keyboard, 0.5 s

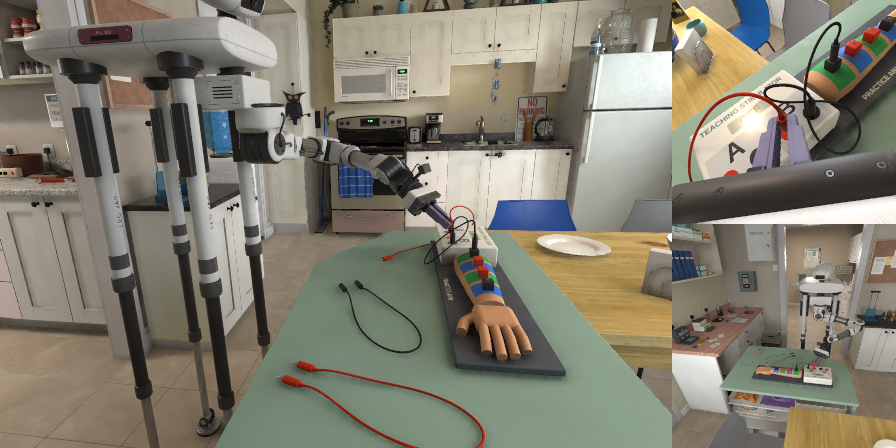R 286 287 987, 62 57 -54, -66 0 -76, 10. Base. Camera 392, -1 27 96, 100 3 0

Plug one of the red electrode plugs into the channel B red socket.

> f13 x10
